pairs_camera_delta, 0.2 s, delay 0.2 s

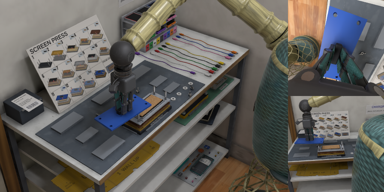R -75 40 1547, 0 80 59, -72 -41 55, 18. Base. Camera 1107, 0 -81 -59

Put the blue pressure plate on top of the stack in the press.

position x=+57 y=-47 z=+72 rotation rx=-0.1 ry=-2.7 rz=-2.7 grip=-17 | base forward=+0 left=+0 turn_left=+0.0
